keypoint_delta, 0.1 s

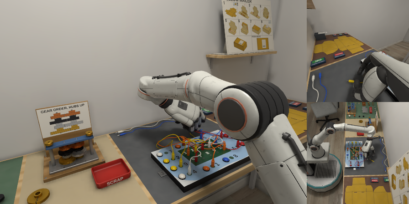R 158 377 793, 18 84 52, 94 1 -34, 8, tips 24 45 155, 25 88 157, 9 62 105, -14 57 94, -30 56 85. Base. Camera 419, -1 31 95, 100 3 0

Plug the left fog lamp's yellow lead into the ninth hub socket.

R499506499508497501499497503t500500500i500500500m499499500r500500500l501500499 B500500500
